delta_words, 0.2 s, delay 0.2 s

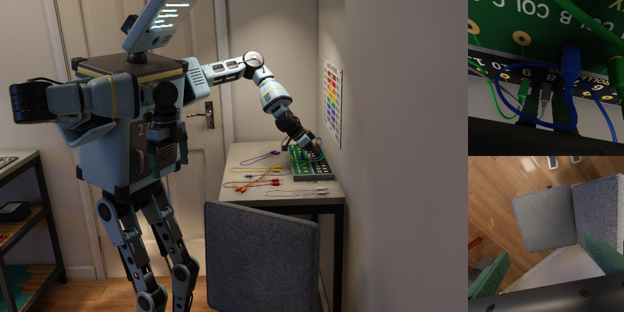R -201 389 1096, 0 100 0, 53 0 85, 110. L 329 586 1683, 66 75 -4, 5 0 100, 19. Base. Camera 637, -2 32 95, 100 6 0

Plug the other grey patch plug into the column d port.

R down 1 tipaway 0 L left 4 up 4 away 1 tipaway 0 open 3 B500500500
